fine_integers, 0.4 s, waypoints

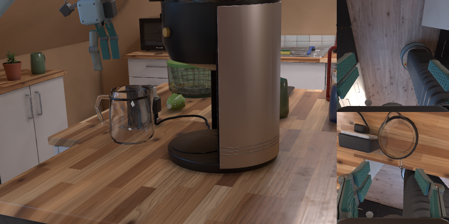R 316 -400 199, 15 -3 -99, -97 -19 -14, 81. L 522 388 180, 0 0 -100, 0 -100 0, 120. Camera -640 -1006 356, 88 41 -25, 41 -91 -4
31587,-39966,19916,-23549,19515,-2047,8087,52215,38773,18047,-31406,0,12,12000

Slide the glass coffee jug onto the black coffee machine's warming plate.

30450,-38172,19084,-26744,18715,-3313,5995,52169,38767,18056,-31419,1,22,12000
